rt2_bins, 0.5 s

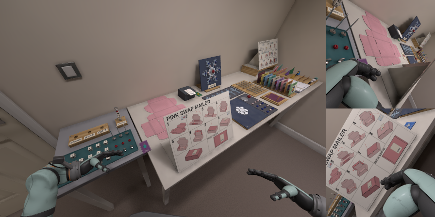R 285 -304 160, 0 100 0, 88 0 -48, 81, tips 13 -10 103, 18 89 104, 3 90 105. L 309 224 161, 0 -100 0, -87 0 48, 81, tips 13 11 103, 18 -89 104, 3 -90 106. Base. Camera 142 9 596, 75 8 -66, 10 -99 -1

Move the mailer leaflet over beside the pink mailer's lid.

0 129 127 127 128 128 128 0 128 128 128 128 128 128 128 128 128 129 127 128 128 128 128 0 128 128 128 128 128 128 128 128 128 133 35 162
